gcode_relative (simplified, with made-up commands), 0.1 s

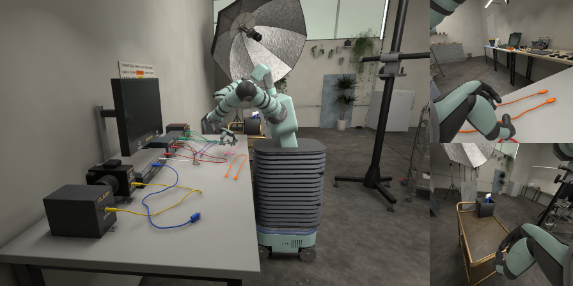R 440 -409 142, 29 -41 -87, -82 -57 0, 0, tips 14 32 91, 16 47 91, 5 37 62. L 372 417 85, 10 67 -74, 99 -15 -1, 15, tips 14 -20 90, 14 -59 92, 5 -37 62. Base. Camera 321 1546 423, 10 -96 -27, -100 -10 -2

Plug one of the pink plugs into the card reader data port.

T1 G91 G1 X-0.2 Y-0.5 Z-0.1
T2 G91 G1 X-0.2 Y-0.5 Z0.3
M100 (base) 1.5 -24.7 0.0
